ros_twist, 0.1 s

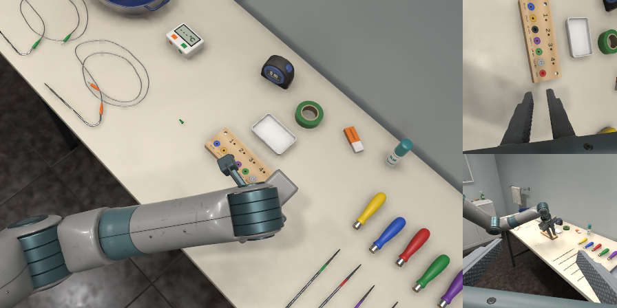R 596 -18 402, -18 95 -27, 97 13 -21, 128. L 560 624 61, 18 36 -91, 67 63 38, 24. Camera 440 331 934, 5 41 -91, 100 2 7

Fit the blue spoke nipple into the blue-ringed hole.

right_twist: {linear: {x: 0.000, y: 0.000, z: 0.000}, angular: {x: 0.00, y: 0.00, z: 0.00}}
right_gripper: {position: 0.128}
left_twist: {linear: {x: 0.009, y: -0.033, z: -0.032}, angular: {x: -0.77, y: -0.04, z: 1.54}}
left_gripper: {position: 0.024}
